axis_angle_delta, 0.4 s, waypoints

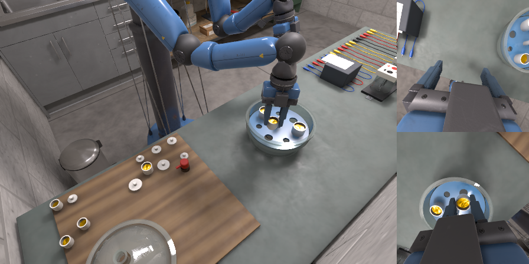R 646 -100 143, 10 -14 -99, -82 -58 0, 34. L 509 209 184, 39 0 -92, 0 -100 0, 94. Base. Camera 850 -601 663, -49 44 -75, 71 70 -5

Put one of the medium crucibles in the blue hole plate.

right position: 0.0 -0.1 -3.3; gripper: 2.8
left position: 0.0 0.0 0.0
base: 0.0 0.0 0.0
